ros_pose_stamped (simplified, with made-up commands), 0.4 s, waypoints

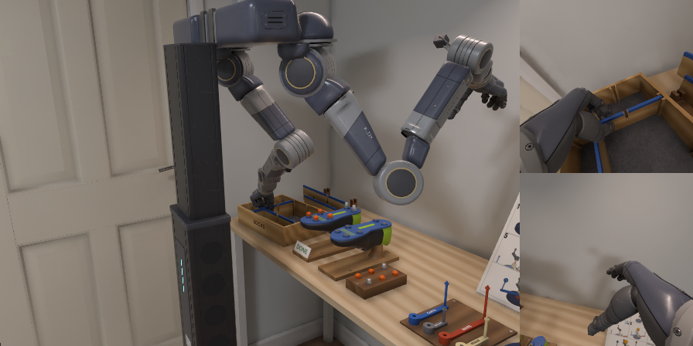R 521 -266 514, 23 54 -81, 97 -7 23, 96, tips 15 -12 123, 21 106 124, 4 106 125, -13 107 122, -28 104 102. L 311 454 62, 34 11 -94, 16 -99 -6, 1, tips 16 -38 124, 24 -54 125, 6 -54 125, -10 -43 56, -22 -42 51. Base. Camera -432 -1042 664, 41 87 -26, 90 -44 -4
right_pose: {position: {x: 0.5210, y: -0.2663, z: 0.5135}, orientation: {x: -0.672, y: -0.673, z: -0.286, w: 0.114}}
right_gripper: {position: 0.0960}
right_thumb: {thumb_x: 0.0149, thumb_y: -0.0120, thumb_z: 0.1231}
right_index: {index_x: 0.0211, index_y: 0.1056, index_z: 0.1242}
right_middle: {middle_x: 0.0039, middle_y: 0.1063, middle_z: 0.1253}
right_ring: {ring_x: -0.0126, ring_y: 0.1067, ring_z: 0.1216}
right_little: {little_x: -0.0281, little_y: 0.1044, little_z: 0.1022}
left_pose: {position: {x: 0.3107, y: 0.4542, z: 0.0625}, orientation: {x: -0.981, y: -0.074, z: -0.174, w: 0.042}}
left_gripper: {position: 0.0010}
left_thumb: {thumb_x: 0.0161, thumb_y: -0.0377, thumb_z: 0.1241}
left_index: {index_x: 0.0236, index_y: -0.0537, index_z: 0.1253}
left_middle: {middle_x: 0.0064, middle_y: -0.0537, middle_z: 0.1249}
left_ring: {ring_x: -0.0103, ring_y: -0.0430, ring_z: 0.0558}
left_little: {little_x: -0.0222, little_y: -0.0416, little_z: 0.0507}
base: {forward: 0.0000, left: 0.0000, turn_left: 0.000}

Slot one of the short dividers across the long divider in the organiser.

right_pose: {position: {x: 0.5207, y: -0.2663, z: 0.5140}, orientation: {x: -0.672, y: -0.673, z: -0.286, w: 0.113}}
left_pose: {position: {x: 0.3108, y: 0.4541, z: 0.0613}, orientation: {x: -0.981, y: -0.074, z: -0.174, w: 0.043}}
left_gripper: {position: 0.0147}
left_thumb: {thumb_x: 0.0160, thumb_y: -0.0306, thumb_z: 0.1242}
left_index: {index_x: 0.0235, index_y: -0.0620, index_z: 0.1254}
left_middle: {middle_x: 0.0065, middle_y: -0.0620, middle_z: 0.1249}
left_ring: {ring_x: -0.0103, ring_y: -0.0415, ring_z: 0.0583}
left_little: {little_x: -0.0216, little_y: -0.0410, little_z: 0.0532}
